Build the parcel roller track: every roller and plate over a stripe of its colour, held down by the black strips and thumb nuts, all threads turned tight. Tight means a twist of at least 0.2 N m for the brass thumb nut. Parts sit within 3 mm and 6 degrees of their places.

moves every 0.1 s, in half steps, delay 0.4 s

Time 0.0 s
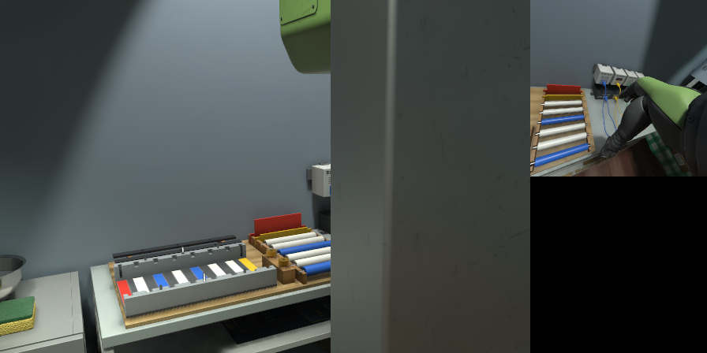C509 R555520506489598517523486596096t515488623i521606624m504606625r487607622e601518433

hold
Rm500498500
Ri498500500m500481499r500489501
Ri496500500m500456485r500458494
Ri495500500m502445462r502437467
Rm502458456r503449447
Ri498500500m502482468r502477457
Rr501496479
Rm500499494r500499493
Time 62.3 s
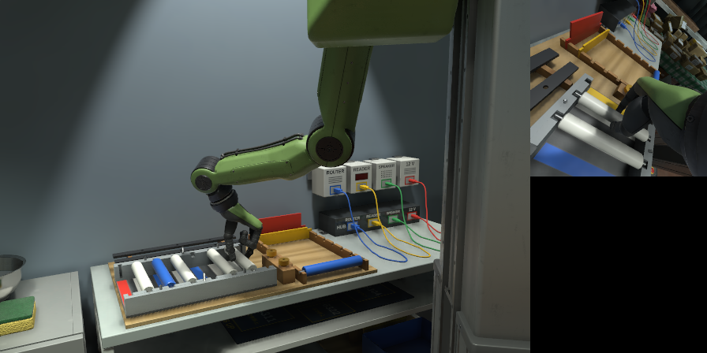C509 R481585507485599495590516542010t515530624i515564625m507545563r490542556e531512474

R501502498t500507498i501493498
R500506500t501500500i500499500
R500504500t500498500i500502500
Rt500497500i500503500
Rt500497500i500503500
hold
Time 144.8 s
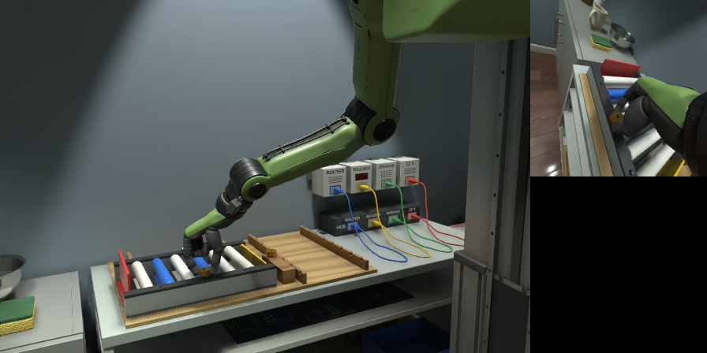C509 R464580475500600500405500532010t512530624i517565625m507545569r490542561e554503486

Rt495497500i505502500
Rt487501500i511499500
Rt484506500i515494500
Rt487509500i511492500
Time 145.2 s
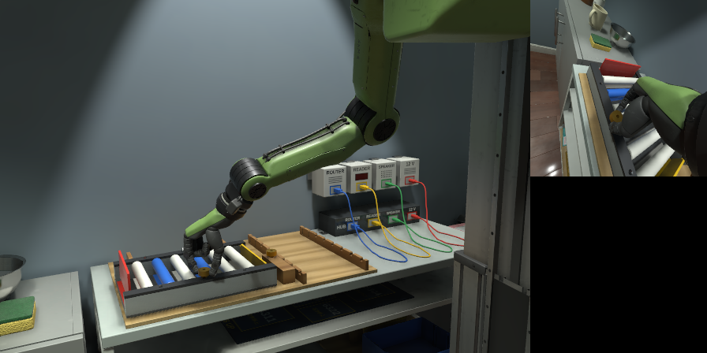C509 R464580475500600500405500532015t517527624i515568625m507545569r490542561e554503486

Rt495509499i504492499
Rt503510499i497491498
Rt508510499i494490498
Rt509506500i495493498
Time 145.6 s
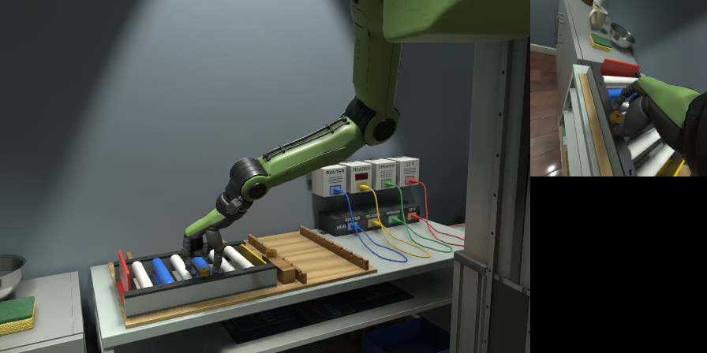C509 R464580475500600500405500532009t501530624i530564626m507545569r490542561e554503486

hold
Rt509505499i496494497
Rt510505498i495495497
Rt511505498i494495497
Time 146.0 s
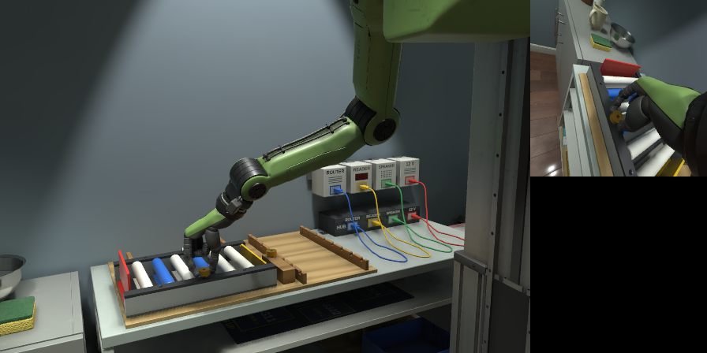C509 R464580475500600500405500532000t501536624i528559625m507545569r490542561e554503486

Rt511505497i493494497
Rt511507497i493493497
Rt510508497i494492497
Rt509509498i497491498
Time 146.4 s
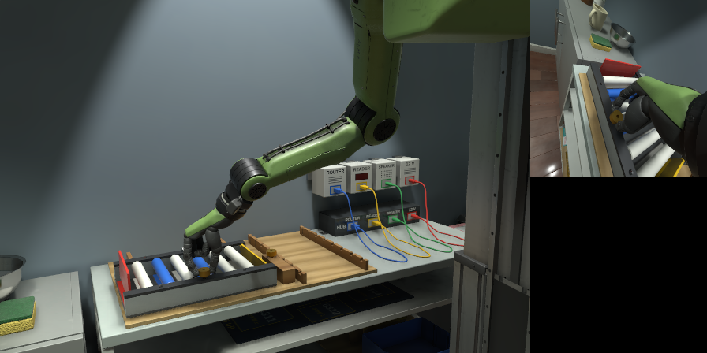C509 R464580475500600500405500532004t505534624i525561625m507545569r490542561e554503486

Rt504499500i498501500
Rt503496500i499504500
Rt502495500i499505500
Rt497496500i502503500
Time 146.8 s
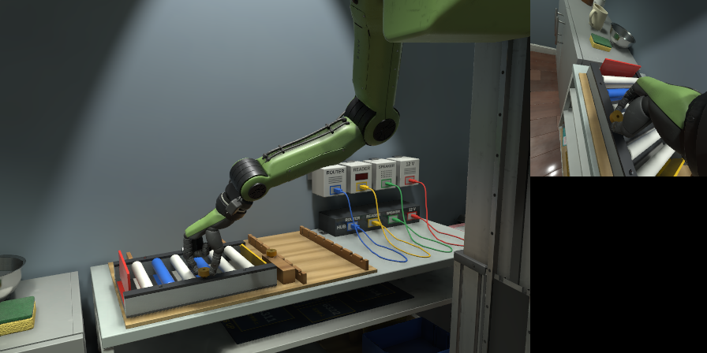C509 R464580475500600500405500532009t513530624i516564625m507545569r490542561e554503486

Rt490500500i509500500
Rt484505500i514495500
Rt485508500i514493500
Rt492508500i507492500
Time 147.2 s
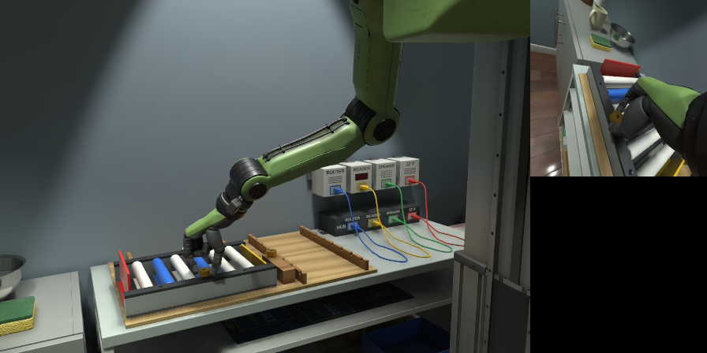C509 R464580475500600500405500532016t517526624i515569625m507545569r490542561e554503486

Rt501509499i500491499
Rt507510499i495490498
Rt508510499i494490498
Rt508505500i495494498
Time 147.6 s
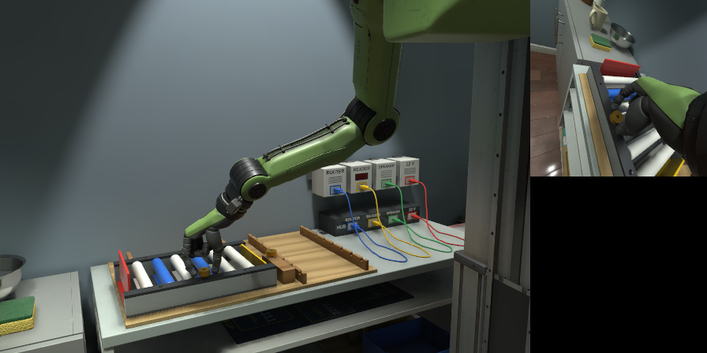C509 R464580475500600500405500532009t500531624i530564625m507545569r490542561e554503486

Rt508505499
Rt510505499i495495497
Rt511505498i494495497
Rt512505498i493494497
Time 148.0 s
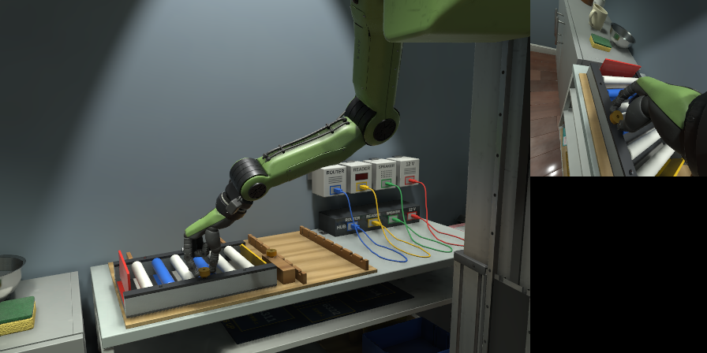C509 R464579474500600500405500532001t502536624i528559626m507545569r490542561e554503486

Rt512507497i493493497
Rt511508497i494492497
Rt510509497i496491497
hold
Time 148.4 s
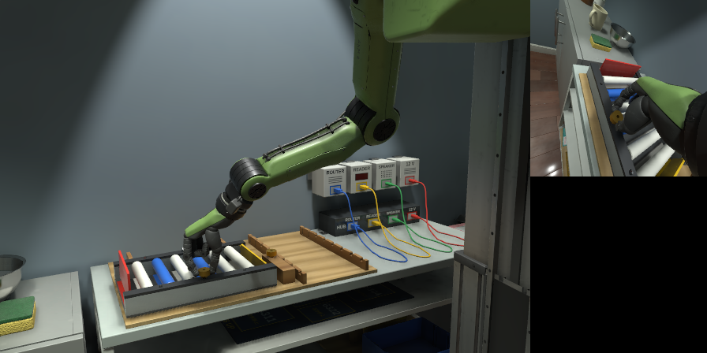C509 R464580475500600500405500532006t506533624i524562625m507545569r490542561e554503486

Rt503498500i498502500
Rt502495500i499505500
Rt499496500i500504500
Rt493498500i506502500
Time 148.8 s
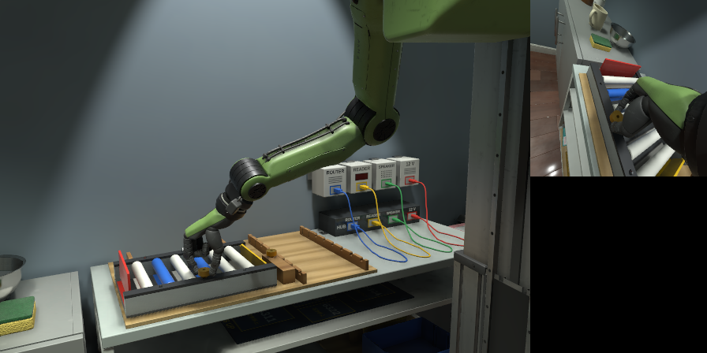C509 R464580475500600500405500532010t515530624i516565625m507545569r490542561e554503486

Rt486503500i512497500
Rt484507500i515493500
Rt489508500i511492500
Rt498509499i503492499
